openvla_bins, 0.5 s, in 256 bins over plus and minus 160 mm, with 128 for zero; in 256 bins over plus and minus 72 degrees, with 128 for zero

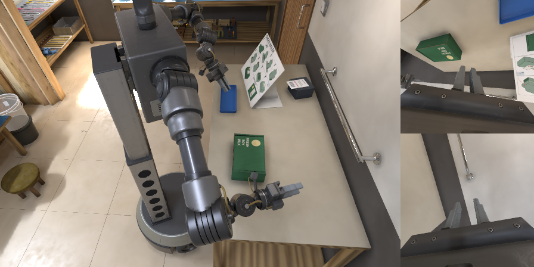R 342 196 893, 96 -22 19, 1 -64 -77, 30. L 136 -229 1291, 54 80 27, 63 -59 50, 12. Base. Camera 1821, -5 -68 -74

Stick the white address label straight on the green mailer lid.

128 128 128 128 128 128 70 128 128 128 128 128 128 28 128 128 160
